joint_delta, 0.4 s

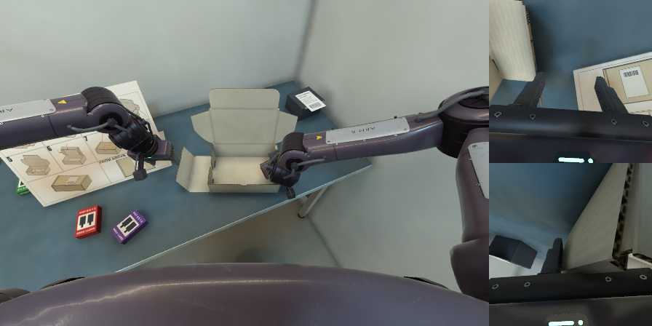R joints 88 30 -121 108 -49 -54 134, 525 -114 838, 69 -6 -72, -29 89 -35, 22. L joints 102 59 -118 110 -60 -11 138, 490 266 878, 26 -2 -96, 1 100 -2, 71. Torso joints 720. Base. Head 0 56. Camera 119 0 1419, 56 0 -83, 0 -100 0

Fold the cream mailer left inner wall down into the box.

R495474472480526483499495 L456566499506663574457501 T498 B500500500
